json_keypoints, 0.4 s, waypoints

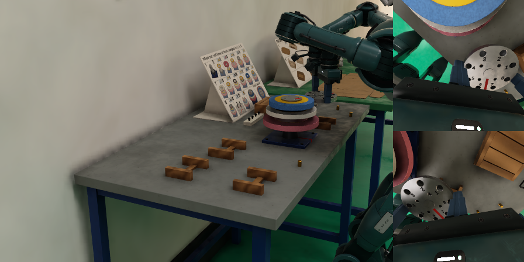R 374 -197 136, 1 -1 -100, 56 -83 1, 0. L 295 -84 133, 0 1 -100, 57 -82 -1, 0. Base. Camera -165 1730 620, 47 -83 -31, -88 -48 -3
{"right": {"points": [373.4, -196.6, 255.8, 368.7, -189.0, 135.7, 379.8, -205.6, 135.9]}, "left": {"points": [294.8, -86.1, 252.8, 300.5, -92.7, 132.7, 289.1, -76.3, 132.9]}, "base": [0.0, 0.0, 0.000]}

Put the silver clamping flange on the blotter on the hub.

{"right": {"points": [370.3, -154.7, 311.2, 366.2, -140.8, 191.7, 373.8, -159.3, 191.0]}, "left": {"points": [325.8, -41.8, 310.2, 332.1, -55.0, 190.6, 323.9, -35.5, 189.9]}, "base": [-0.1, -0.3, 0.000]}
